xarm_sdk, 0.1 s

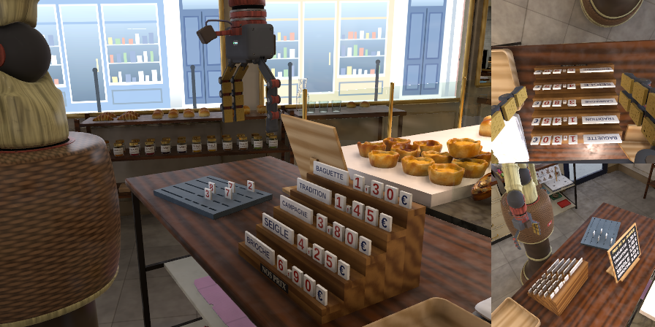R 345 -394 340, 1 0 -100, 13 99 0, 132. Base. Camera -116 -1021 473, 56 79 -25, 81 -58 -2
arm.set_servo_cartesian([345.5, -393.7, 339.5, -179.9, 0.4, 172.7])
arm.set_gripper_position(848)
base.move(0.0, 0.0, 0.0)

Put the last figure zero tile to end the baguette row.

finish()
